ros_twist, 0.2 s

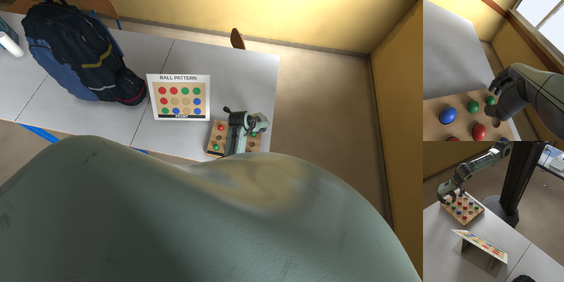R 566 146 833, 0 0 -100, 93 -37 0, 36, tips 19 28 148, 31 83 150, 8 84 150, -14 49 79. Camera 79 35 1717, 33 24 -91, 59 -81 0

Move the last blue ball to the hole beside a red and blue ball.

twist: {linear: {x: -0.075, y: 0.184, z: 0.040}, angular: {x: 0.00, y: 0.00, z: 0.00}}
gripper: {position: 0.036}
thumb: {thumb_x: 0.000, thumb_y: 0.000, thumb_z: 0.000}
index: {index_x: 0.000, index_y: 0.000, index_z: 0.000}
middle: {middle_x: 0.000, middle_y: 0.000, middle_z: 0.000}
ring: {ring_x: 0.000, ring_y: 0.000, ring_z: 0.000}
